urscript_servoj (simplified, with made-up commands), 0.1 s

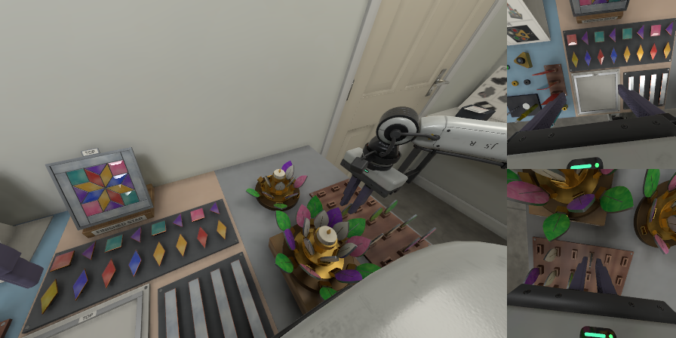R joints 63 100 -66 127 -88 85 -60, 294 -429 63, 0 0 -100, 100 -4 0, 20. L joints 120 64 -93 120 -66 103 -121, 350 270 219, 0 0 -100, 0 -100 0, 128. Torso joints 308. Base. Camera 145 -37 477, 67 -33 -66, -44 -90 0
right: servoj([1.0930, 1.7497, -1.1543, 2.2174, -1.5421, 1.4803, -1.0453])
right: rq_move(215)
left: servoj([2.0883, 1.1093, -1.6245, 2.1015, -1.1577, 1.8022, -2.1057])
left: rq_move(0)
set_torso([0.308])
set_base([0.000, 0.000, 0.0000])

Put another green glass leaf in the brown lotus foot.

right: servoj([1.0906, 1.7500, -1.1564, 2.2167, -1.5440, 1.4750, -1.0427])
set_base([0.000, 0.000, 0.0001])
